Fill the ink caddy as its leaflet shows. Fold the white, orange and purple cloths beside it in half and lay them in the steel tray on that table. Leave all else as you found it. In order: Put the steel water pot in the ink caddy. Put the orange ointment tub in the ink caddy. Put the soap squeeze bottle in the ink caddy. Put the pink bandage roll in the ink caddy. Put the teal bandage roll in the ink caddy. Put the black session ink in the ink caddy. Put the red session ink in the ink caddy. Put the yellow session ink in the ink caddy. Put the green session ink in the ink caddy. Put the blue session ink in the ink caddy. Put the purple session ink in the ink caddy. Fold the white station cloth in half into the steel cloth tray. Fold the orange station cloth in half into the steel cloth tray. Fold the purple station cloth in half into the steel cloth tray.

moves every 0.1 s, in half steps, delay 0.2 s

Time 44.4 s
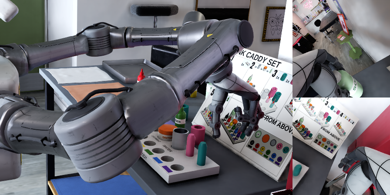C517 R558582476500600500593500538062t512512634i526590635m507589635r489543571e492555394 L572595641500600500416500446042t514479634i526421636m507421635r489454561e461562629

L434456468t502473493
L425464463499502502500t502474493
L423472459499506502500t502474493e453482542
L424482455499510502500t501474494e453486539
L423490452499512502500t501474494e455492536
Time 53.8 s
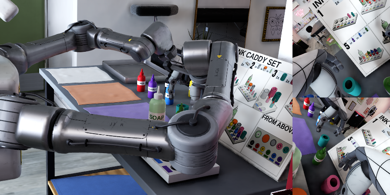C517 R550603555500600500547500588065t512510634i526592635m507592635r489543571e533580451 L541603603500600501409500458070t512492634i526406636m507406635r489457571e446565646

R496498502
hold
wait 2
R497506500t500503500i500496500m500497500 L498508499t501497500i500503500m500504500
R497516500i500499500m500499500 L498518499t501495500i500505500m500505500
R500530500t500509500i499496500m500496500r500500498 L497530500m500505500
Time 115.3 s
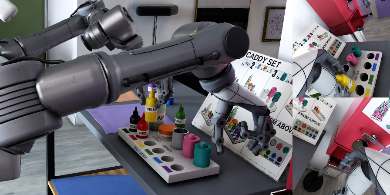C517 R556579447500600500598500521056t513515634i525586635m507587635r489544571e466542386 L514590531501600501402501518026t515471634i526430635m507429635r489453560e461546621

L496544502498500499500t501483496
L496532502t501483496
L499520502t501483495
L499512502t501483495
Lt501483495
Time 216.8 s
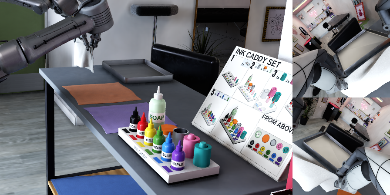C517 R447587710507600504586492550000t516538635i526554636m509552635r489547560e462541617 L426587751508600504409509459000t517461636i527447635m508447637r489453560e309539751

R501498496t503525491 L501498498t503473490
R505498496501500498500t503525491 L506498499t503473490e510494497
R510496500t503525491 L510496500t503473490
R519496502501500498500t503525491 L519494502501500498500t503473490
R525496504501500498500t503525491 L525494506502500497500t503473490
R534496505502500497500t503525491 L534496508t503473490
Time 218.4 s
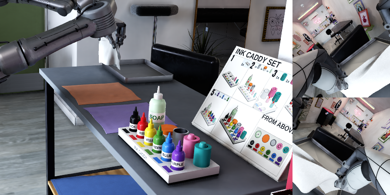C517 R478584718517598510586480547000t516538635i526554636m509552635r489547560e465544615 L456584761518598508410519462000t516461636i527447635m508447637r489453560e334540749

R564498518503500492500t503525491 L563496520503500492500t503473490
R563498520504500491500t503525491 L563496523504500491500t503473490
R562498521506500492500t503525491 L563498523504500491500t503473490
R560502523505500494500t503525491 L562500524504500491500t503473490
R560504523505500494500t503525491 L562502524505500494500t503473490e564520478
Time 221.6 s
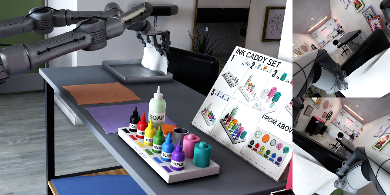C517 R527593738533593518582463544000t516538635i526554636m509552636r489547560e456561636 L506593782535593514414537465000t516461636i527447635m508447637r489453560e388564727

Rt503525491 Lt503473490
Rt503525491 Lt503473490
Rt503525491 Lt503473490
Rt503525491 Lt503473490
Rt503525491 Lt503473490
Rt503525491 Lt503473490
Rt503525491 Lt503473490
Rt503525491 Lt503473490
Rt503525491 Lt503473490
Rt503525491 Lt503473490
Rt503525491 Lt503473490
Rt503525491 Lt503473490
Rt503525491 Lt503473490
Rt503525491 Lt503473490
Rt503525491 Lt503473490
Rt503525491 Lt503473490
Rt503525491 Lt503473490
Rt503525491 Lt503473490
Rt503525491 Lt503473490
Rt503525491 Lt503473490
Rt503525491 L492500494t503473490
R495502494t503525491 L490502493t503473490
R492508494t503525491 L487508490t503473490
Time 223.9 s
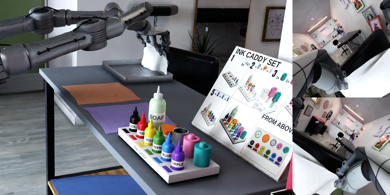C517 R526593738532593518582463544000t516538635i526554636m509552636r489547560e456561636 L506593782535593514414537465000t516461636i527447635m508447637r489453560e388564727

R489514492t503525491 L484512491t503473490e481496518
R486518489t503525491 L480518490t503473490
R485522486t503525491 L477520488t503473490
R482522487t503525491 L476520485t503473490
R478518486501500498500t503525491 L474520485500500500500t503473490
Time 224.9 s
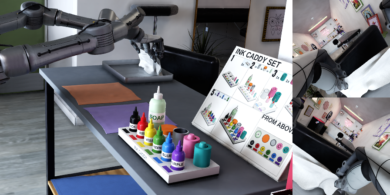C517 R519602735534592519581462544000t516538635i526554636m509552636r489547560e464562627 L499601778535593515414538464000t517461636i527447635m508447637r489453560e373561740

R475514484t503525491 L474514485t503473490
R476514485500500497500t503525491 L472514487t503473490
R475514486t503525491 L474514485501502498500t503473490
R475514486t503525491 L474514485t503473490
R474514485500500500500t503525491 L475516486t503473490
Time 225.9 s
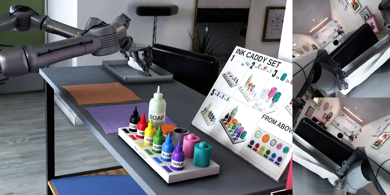C517 R507610728535592519580460544000t516538635i526554636m509552636r489547560e469562619 L486610772537592516415540465000t517461636i527447635m508447637r489453560e357566751

R475512484t503525491 L474514485t503473490
R475512484t503525491 L472512487t503473490
R476512485501500498500t503525491 L474510485501500498500t503473490
R478510486t503525491 L478508486t503473490
R481508488t503525491 L481508488t503473490
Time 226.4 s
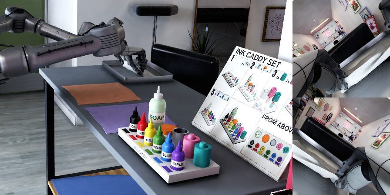C517 R500614725536591520580459544000t516538635i526554636m509552636r489547560e470562617 L479614768538591516416541465000t517461636i527447635m508447637r489453560e349571754

R486506492t503525491 L486506492t503473490
R490502493t503525491 L489504494t503473490
R494500495t503525491 L494502495t503473490
Rt503525491 Lt503473490
Rt503525491 Lt503473490
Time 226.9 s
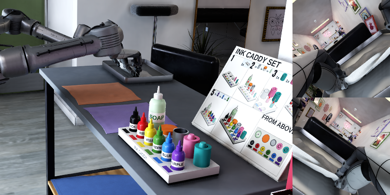C517 R497616723537591521580458543000t516538635i526554636m509552636r489547560e471562616 L475616767539591517416542465000t516461636i527447635m508447637r489453560e346572756

Rt503525491 Lt503473490
Rt503525491 Lt503473490
Rt503525491 Lt503473490
Rt503525491 Lt503473490
R501498498t503525491 Lt503473490
Rt503525491 Lt503473490
R501498498t503525491 L498498499t503473490
Rt503525491 Lt503473490
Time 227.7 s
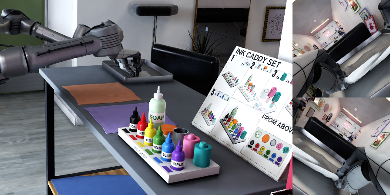C517 R497616723537591520580458544000t516538635i526554636m509552636r489547560e471562616 L475617766538591516416542465000t516461636i527447635m508447637r489453560e346572756

Rt503525491 Lt503473490
Rt503525491 Lt503473490
Rt502521493i497491497m497494496r500499501 Lt503478492i497508497m498508494r500500501
Rt500508497i500505501m498505499r500498505 Lt501492496i499495500m499496497r500502505
Rt499494499i501515501m500518500r500500507 Lt499507498i500484501m500483499r500500507
Rt498490499i500516499m500520500r500498509 Lt498512499i500482501m500481500r500502508
Rt498487500i499511497m500515500r500499505 Lt498514500i500482499m500485501r500502506
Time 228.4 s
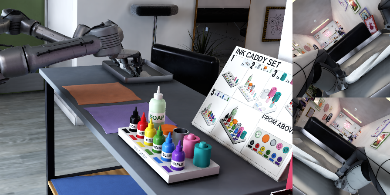C517 R497616723537591521580458544002t517539634i526558637m507556635r489545564e471562616 L475617766538591516416542465000t517460635i526444636m507443635r489455564e346572756

Rt499494500i499508499r500498503 Lt499507500i499492498m500494500
Ri500504500m500501500 Li499498499
hold
hold
hold
hold
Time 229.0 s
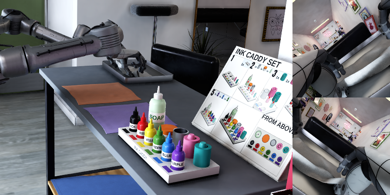C517 R497616723537591520580458544030t515528634i526574635m507574635r489543571e471562616 L475617766538591516416542465031t515473634i525426635m507426635r489457571e346572756

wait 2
R492496494 L492494494
R483492490 L484490491
R480490487 L481486488
R480488487 L481486488
R481488488 L483486490
R483486490499502502500 L483486490
R484484488 L486484489499500502500
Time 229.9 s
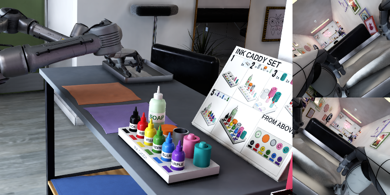C517 R493615721537591521580458544030t515528634i526574635m507574635r489543571e471560615 L471614765539591517416542465031t515473634i525426635m507426635r489457571e342571757

R486480489498500503500 L486482489499500504500
R486480489 L487480490499500504500e498472496
R484480491498500503500 L487480490499502504500
R486480492498500503500 L486480492
R486480492 L486480492498500503500
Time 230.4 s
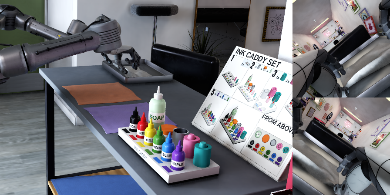C517 R489611719535592519580460544030t515528634i526574635m507574635r489543571e471557614 L468611763537592516416540465031t515473634i525426635m507426635r489457571e339567757

R489484492500500503500 L489484492
R490486493500500503500 L492486491
R495492494499500502500 L495492496500500503500
L497496498
hold
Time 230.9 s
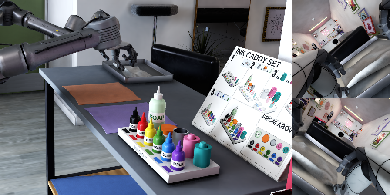C517 R486607718533593519581462544030t515528634i526574635m507574635r489543571e470554613 L465607761535593515415538465031t515473634i525426635m507426635r489457571e337562756

hold
R500490497499500504500t500498500i500502500m500502500 L500490497499500502500t500502500i500498500m500498500
R500482497497500508500t499495500i500505500m500506500 L500482497498500506500t499505500i500494500m500494500
R498470496494500511500t499491500i500508500m500509500 L498470496496500512500t499508500i500491500m500491500
R498464496492500514500t498490500i500510500m500510500 L498462496494500515500t498510500i500490500m500490500
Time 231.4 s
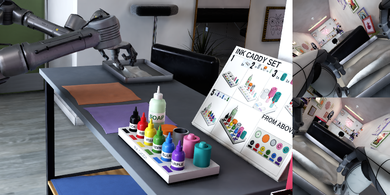C517 R486606717531593517582464545032t515527634i526575635m507575635r489543571e470554612 L465606761533593514414536464033t515474634i525425635m507425635r489457571e337560756

R498456496492500517500t498489500i500511500m500510500 L498454496494500518500t498511500i500489500m500490500
R497454498491500518500t498490500i500510500m500510500 L498454496493500520500t498510500i500490500m500491500
R498454496491500518500 L498452496493500520500m500494500
R497456498491500518500i500503500 L496454495493500520500e530454473
R498460496491500516500 L496458495494500518500
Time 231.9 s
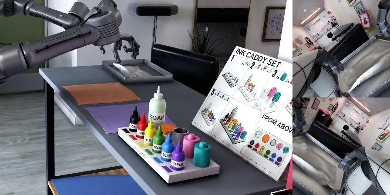C517 R485598717520597511586477546061t512512634i526589635m507589635r489543571e469550613 L464598761521597509410523463062t512488634i525410636m507410635r489457571e341549752

R498468496493500512500 L498464493496500515500
R497478498496500509500 L498476496497500510500
R497486498 L500484497498500506500
R498492499499500502500
R500494497
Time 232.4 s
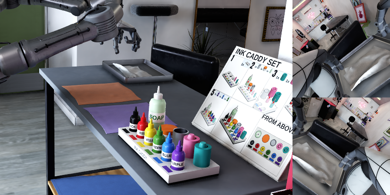C517 R484589716507600504588492547067t512509634i526592635m507593635r489543571e467548615 L463589760508600503408508462067t512491634i525407636m507408635r489457571e346541747

L498496496
hold
hold
hold
L505504504t501496500i500503500m500503500
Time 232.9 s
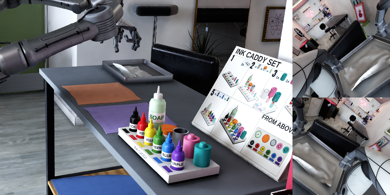C517 R484588716506600503588493547067t512509634i526592635m507593635r489543571e466547615 L463588760507600503408507462067t512491634i525407636m507408635r489457571e346540746

L511510508501502498500t501492500i500507500m500507500
L522518514502504497500t502490500i500509500m500510500
L530522520502504494500t502490500i500510500m500510500
L535526524503504492500t500497500i500501500m500501500
L534528525503506492500t500491499i500504499m500504499r500500498
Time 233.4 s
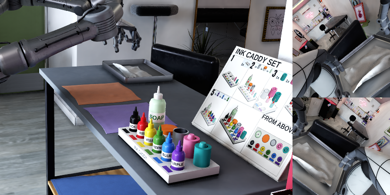C517 R484588716506600503588493547067t512509634i526592635m507593635r489543571e466547615 L467591763508600503407509464047t513480634i525417636m507418635r489457571e350544747

L535528524503506492500t500501500i500503500m500503500r500500501e535530497
L536528525502506491500t499500500i500501500m500501500r500500501e536530495
L536528525503506492500t500493499i500504500m500504500r500500499
L535528527504506491500t500500501i500501500m500501500r500499500
L536528525504506491500t500496500i500503500m500503500
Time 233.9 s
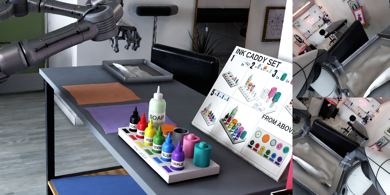C517 R484588716506600503588493547067t512509634i526592635m507593635r489543571e466547615 L476599770514599504406515469041t514478634i525420635m507420635r489457571e356549746

L536530525503506492500t499504500i500499500m500499500r500500501
L535532524502504494500
L534532521502502494500
L531538516502502494500
L526540512
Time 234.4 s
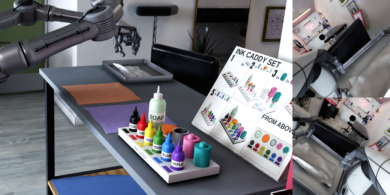C517 R484588716506600503588493547067t512509634i526592635m507593635r489543571e466547615 L486607777520598505406520474039t514477634i525421635m507422635r489456571e365559745

L515540506
L506534502
L501524498
L497514498
L498506496
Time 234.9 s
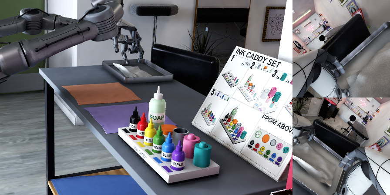C517 R484588716506600503588493547067t512509634i526592635m507593635r489543571e466547615 L491617780522597506406522475040t514478634i525421635m507422635r489456571e372568742

hold
L498500496
hold
Lt500500501
L498502496
Lt500501501
L497504498
L498506499
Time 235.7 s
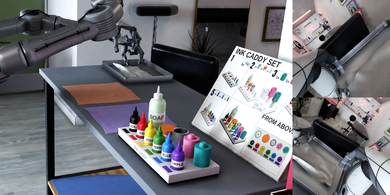C517 R484588716506600504588493547067t512509634i526592635m507593635r489543571e466547615 L491618780522597506406522475038t514476634i525421635m507422635r489456571e372569742

hold
Lt500503500
L498506496
Le511502496
hold
Lt499504500
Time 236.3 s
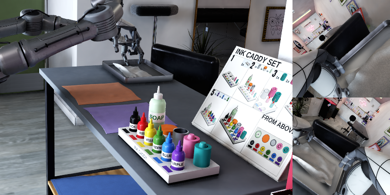C517 R484588716506600504588493547067t512509634i526592635m507593635r489543571e466547615 L491618780521597506406522475038t514476634i525421635m507422635r489456571e372570742

L500506497
L501506498
L504504498t499504501
L507504498
L508506496
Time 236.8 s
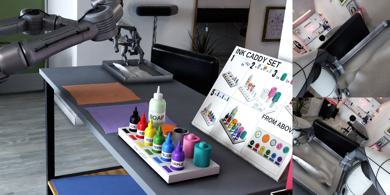C517 R484588716506600504588493547067t512509634i526592635m507593635r489543571e466547615 L491618780522597506406522475040t514477634i525421635m507422635r489456571e374569741

L508506499
L508506499t500500501
L508506499
L507506498t500499500
L507506498
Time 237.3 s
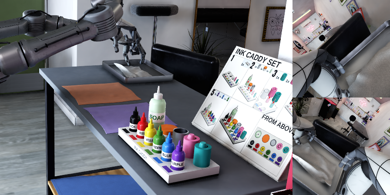C517 R484588716506600504588493547067t512509634i526592635m507593635r489543571e466547615 L493618781521597506406522475042t514479634i525421635m507422635r489456571e377570739

L507506498
L505504496
hold
L498504496
Lt500501500
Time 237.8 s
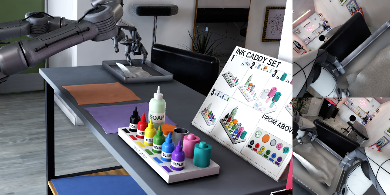C517 R484588716506600503588493547067t512509634i526592635m507593635r489543571e466547615 L496618781521598506406522475040t514477634i525421635m507422635r489456571e380572736

L498504496500500500500t500498500i500501500m500501500
Lt501495500i500504500m500504500
L498504496500502503500i500504500
L497502498499502504500t499500500i500501500m500501500
L496502495499502504500t501491498i500504499m500504499r500500499
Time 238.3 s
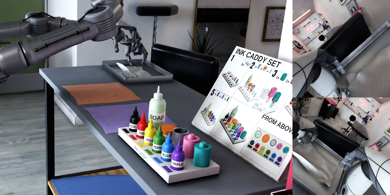C517 R484588716506600503588493547067t512509634i526592635m507593635r489543571e466547615 L496618781521598506406522475033t515474634i525424635m507424635r489456571e381572735

L496502495499502504500t500501500i500501500m500501500r500501500
L496500495500504503500t500497500i500502500m500502500r500501500
L496498495500504503500t501488497i499507499m500506498r500500498
L496496495500502503500t499501500i501500500m500500501r500499500
L499486494502502501500t499507501e551512446
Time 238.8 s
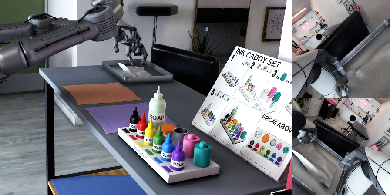C517 R484588716506600503588493547067t512509634i526592635m507593635r489543571e466547615 L496619781517598505404518477025t516468633i525427635m507428635r489457571e386573731

L493496492500502503500t498509502i501496501e559516432
L487508488499502504500e543514450
L486510489499500504500e515508484
Le494514515
L492502494500500503500e477516533
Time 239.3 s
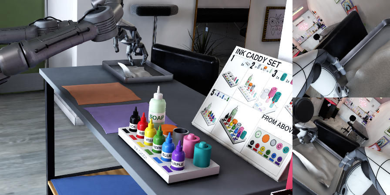C517 R484588716506600504588493547067t512509634i526592635m507593635r489543571e466548615 L496619781515599504403515479028t515470634i526426635m507427636r489456571e395575720

L490504493t499503501
Le492506511
L490506493500502500500
L492506491499502502500t499505501
Lt499506501e510504490
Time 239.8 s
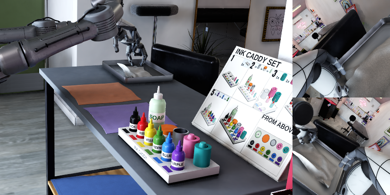C517 R484588716506600503588493547067t512509634i526592635m507593635r489543571e466547615 L495619780513599504403513479026t515469634i526426635m507427636r489456571e392576724

L492506491t499507501
L492506491499500502500t499508501
L490508493
L492508494502502501500t499508502
L492508494t498509502
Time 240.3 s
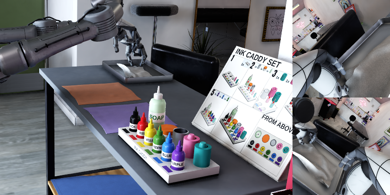C517 R484588716506600504588493547067t512509634i526592635m507593635r489543571e466547615 L494619779512599503403512480026t515469634i526426635m507427636r489456571e394575722

L490510493499500502500e497510508
L490510493499500502500t498511502e496510509
Le497510508
Lt498512502
Lt498512501
